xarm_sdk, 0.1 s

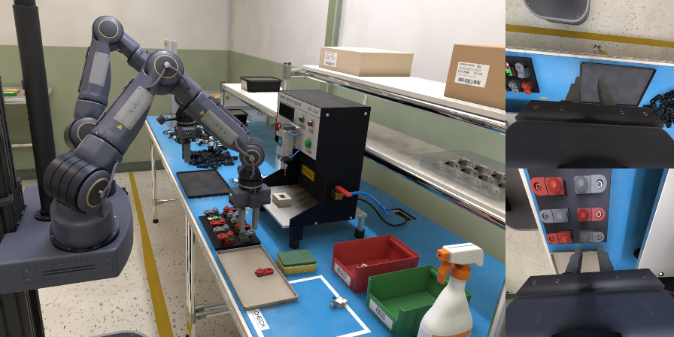R 496 -130 67, 0 0 -100, 100 7 0, 28. L 389 271 153, 0 0 -100, -2 100 0, 30. Base. Camera 139 -1120 622, 32 88 -34, 94 -33 5
right.set_servo_cartesian([496.4, -129.6, 66.6, 179.9, -0.2, 93.8])
right.set_gripper_position(218)
left.set_servo_cartesian([389.0, 271.4, 153.1, 180.0, 0.2, -179.0])
left.set_gripper_position(234)
base.move(0.0, 0.0, 0.0)

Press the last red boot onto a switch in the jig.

right.set_servo_cartesian([496.2, -172.2, 66.0, 180.0, -0.2, 68.8])
left.set_servo_cartesian([389.1, 271.6, 152.9, 180.0, 0.2, -179.0])
